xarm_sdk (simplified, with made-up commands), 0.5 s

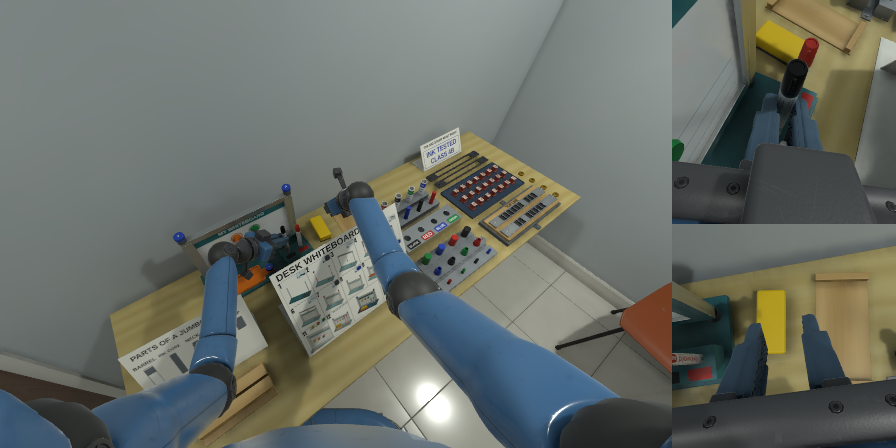R 756 11 172, 53 33 -78, 57 -82 4, 33. L 646 175 136, 64 -53 -56, -64 -77 0, 13. Base. Head 0 52. Camera 106 0 897, 62 0 -78, 0 -100 0
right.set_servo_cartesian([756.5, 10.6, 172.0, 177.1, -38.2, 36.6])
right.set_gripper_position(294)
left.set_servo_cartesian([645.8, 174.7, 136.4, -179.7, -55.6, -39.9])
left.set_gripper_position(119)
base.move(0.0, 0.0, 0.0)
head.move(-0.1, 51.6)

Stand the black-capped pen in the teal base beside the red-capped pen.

right.set_servo_cartesian([756.6, 10.6, 171.9, 177.1, -38.2, 36.6])
left.set_servo_cartesian([645.5, 174.8, 123.6, -179.7, -55.6, -39.9])
left.set_gripper_position(82)
head.move(0.0, 51.7)
